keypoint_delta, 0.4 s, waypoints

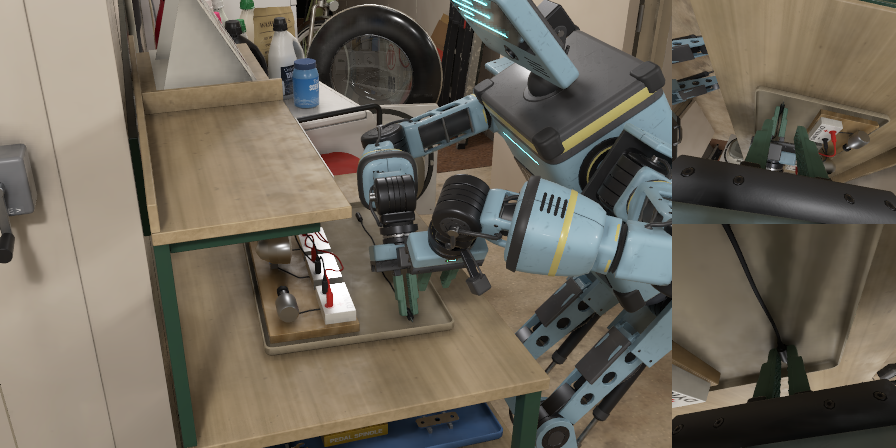R 112 794 1184, 10 87 -48, 98 0 20, 10. L 140 658 1058, -10 86 49, -98 0 -20, 28. Base. Camera 814, -1 46 89, 100 2 0

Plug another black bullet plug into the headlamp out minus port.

R495458507497508519477512519 L500500500 B500500500
